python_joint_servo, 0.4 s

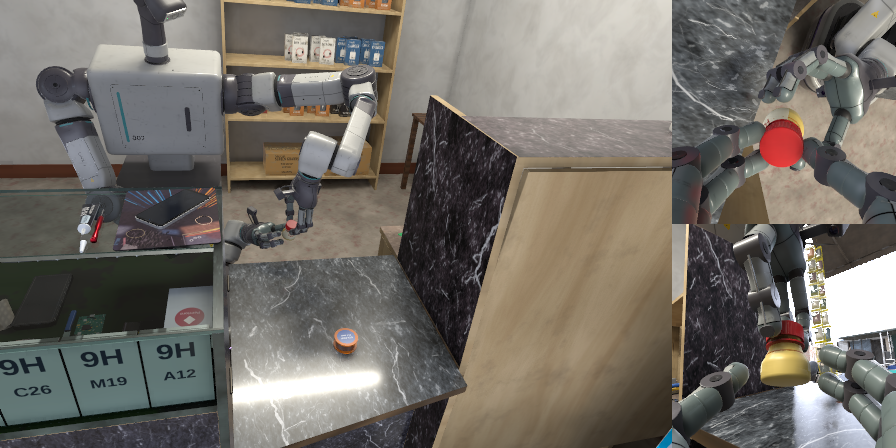R joints 38 -12 -77 59 -118 -51 -133, 478 334 77, 71 55 44, 62 -78 -1, 52, tips 0 -36 145, 12 34 146, -12 34 146. L joints -40 113 43 99 -64 84 -139, 493 348 116, -23 -16 -96, -92 -30 27, 23, tips 0 20 145, 12 -22 146, -12 -18 146. Torso joints 167. Camera 1473 184 721, -82 24 -51, 22 97 9
right.servo_j([0.665, -0.213, -1.351, 1.022, -2.063, -0.891, -2.320])
right.gripper.move(0.052)
right.move_thumb(0.000, -0.036, 0.145)
right.move_index(0.012, 0.034, 0.146)
right.move_middle(-0.012, 0.034, 0.146)
left.servo_j([-0.699, 1.965, 0.753, 1.722, -1.125, 1.473, -2.432])
left.gripper.move(0.023)
left.move_thumb(0.000, 0.020, 0.145)
left.move_index(0.012, -0.022, 0.146)
left.move_middle(-0.012, -0.018, 0.146)
torso.move(0.167)

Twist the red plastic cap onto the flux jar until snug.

right.servo_j([0.580, -0.078, -1.388, 1.193, -2.069, -0.922, -2.372])
right.gripper.move(0.053)
right.move_index(0.012, 0.035, 0.146)
left.servo_j([-0.764, 2.004, 0.792, 1.622, -1.142, 1.453, -2.446])
left.gripper.move(0.007)
left.move_thumb(0.000, 0.011, 0.142)
left.move_index(0.012, -0.011, 0.143)
left.move_middle(-0.012, -0.014, 0.145)
